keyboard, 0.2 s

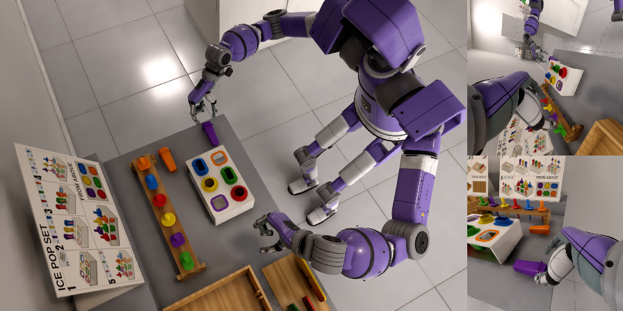R -61 1165 723, 23 84 -49, -90 0 -43, 31, tips 15 15 124, 15 79 125, 7 43 74, -10 40 66. L 104 992 252, -60 79 -14, 22 0 -97, 32, tips 15 -14 124, 15 -80 126, 7 -43 74, -10 -40 66. Base. Camera 1234, 3 90 44, 100 -3 0

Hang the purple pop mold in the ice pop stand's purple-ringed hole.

R> d1 f11 w1 x12 thumb 1 8 -1 index 1 -8 -1 middle 0 0 -2 ring 0 0 -2
